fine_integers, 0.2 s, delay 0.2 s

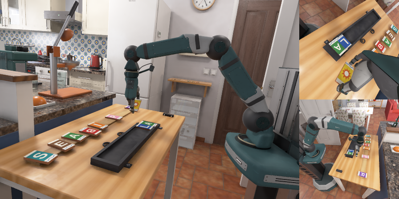R 586 -110 83, -15 -58 -80, 17 78 -60, 48, tips 15 4 124, 16 89 125, 6 45 63. Camera 512 761 308, 1 -98 -22, -99 -3 10
58584,-10955,8255,-3201,-28744,9607,4803,1529,360,12430,1558,8875,12533,624,4451,6269

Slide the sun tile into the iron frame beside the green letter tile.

55187,-9541,8102,6449,-28149,8070,3290,1510,1310,12476,1603,7909,12542,626,4461,6271
